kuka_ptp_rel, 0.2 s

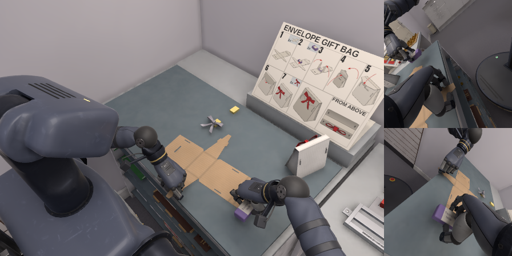R joints 50 56 -62 118 91 -64 -38, 405 -139 859, 0 0 -100, 1 100 0, 21, tips 17 22 107, 17 70 108, 6 45 63, -10 43 56, -22 42 51. L joints 24 48 -49 132 69 -71 -29, 308 91 815, -1 0 -100, 2 100 0, 9, tips 18 -29 107, 18 -63 108, 7 -44 66, -10 -42 58, -22 -41 53. Torso joints 657. Base. Camera 32 -340 1652, 47 51 -72, 68 -73 -7

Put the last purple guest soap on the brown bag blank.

R: PTP_REL {A1 0.01, A2 0.00, A3 0.00, A4 0.05, A5 -0.04, A6 0.00, A7 0.06}
R: GRIP(5.4)
L: PTP_REL {A1 2.49, A2 -7.86, A3 -2.57, A4 -3.24, A5 -7.33, A6 -2.13, A7 7.53}
L: GRIP(0.0)
L: SET_thumb({thumb_x 0.3, thumb_y -2.8, thumb_z -1.7})
L: SET_index({index_x -0.4, index_y 2.0, index_z 0.0})
L: SET_little({little_x -0.3, little_y -0.2, little_z -1.6})
